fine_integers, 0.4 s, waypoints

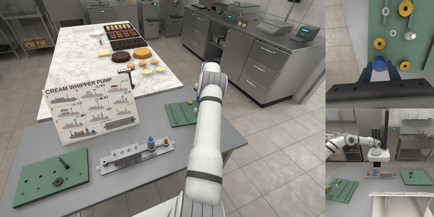R 657 -418 46, 0 0 -100, -1 100 0, 38. Base. Camera 1 119 715, 68 -27 -68, -37 -93 0
65733,-41844,4600,-109,31386,-44,3818,0,0,0

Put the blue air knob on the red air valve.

65666,-41813,5247,21,31382,60,2532,20,-4,-9
